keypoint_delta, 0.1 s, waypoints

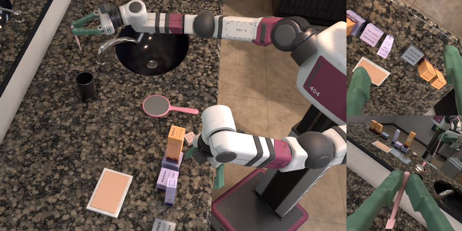R -271 784 919, -95 17 -26, -29 -18 94, 6. L 141 822 434, 0 100 0, 62 0 -79, 100. Camera 1148, 6 80 59, 100 -7 0

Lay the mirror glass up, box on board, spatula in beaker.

R499498500500501496498499505 L501499501
